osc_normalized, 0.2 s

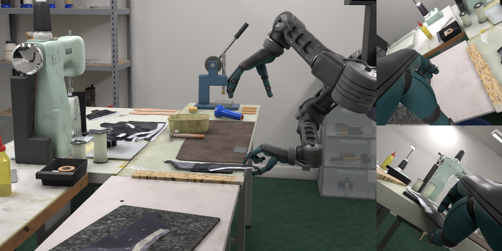R 462 -114 3, 75 -8 -65, 65 -7 76, 21, tips 15 24 124, 15 76 125, 6 44 75, -10 40 66. L 503 139 309, 0 0 -100, -100 0 0, 96, tips 15 12 123, 21 -106 124, 4 -106 125, -13 -107 122. Base. Camera 699 1745 560, -1 -98 -21, -100 1 1

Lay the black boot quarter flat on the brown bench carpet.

[-0.012, 0.002, 0.012, 0.000, 0.000, 0.000, 0.66, 0.001, 0.015, 0.001, 0.000, -0.021, 0.000, 0.000, 0.000, 0.000, 0.000, 0.000, 0.000, 0.000, 0.000, 0.000, 0.000, 0.000, 0.000, -1.00, 0.000, 0.000, 0.000, 0.000, 0.000, 0.000, 0.000, 0.000, 0.000, 0.000, 0.000, 0.000, 0.000, 0.000, 0.000]
